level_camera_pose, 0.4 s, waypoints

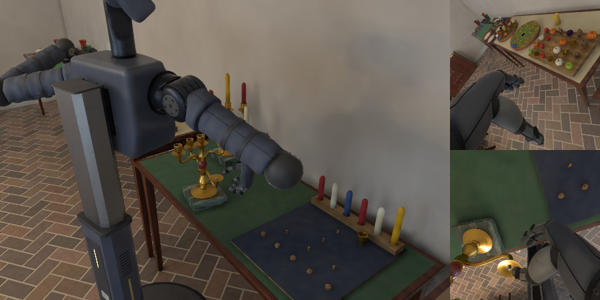R -1 702 1142, -78 48 40, 44 88 -19, 49, tips 15 15 124, 23 79 125, 6 79 125, -10 40 65, -21 39 59. L -642 466 1567, 0 100 0, 19 0 -98, 96, tips 15 12 123, 21 -106 124, 4 -106 125, -13 -107 122, -28 -104 102. Camera 889, -1 45 89, 100 3 0
R500675536422548540544588481049t500500500i500500500m500500500r500500500l500500500 L339616642500600500519500402096t500500500i500500500m500500500r500500500l500500500

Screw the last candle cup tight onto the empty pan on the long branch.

R535683531447582523569557456053t500498500i500502500m500502500 L340616642
